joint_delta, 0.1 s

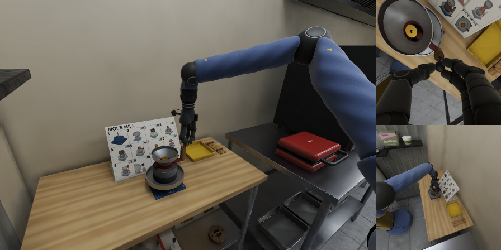R joints 131 21 -128 95 -67 34 -148, 815 -128 245, 1 -2 -100, 59 -81 3, 12, tips 0 -17 176, 15 17 178, -15 17 178. Torso joints 623. Base. Camera 146 287 666, 78 -49 -39, -51 -86 5

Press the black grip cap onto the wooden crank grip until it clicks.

R500500500500500500500488t500505499i500495499m500497499 B500500500
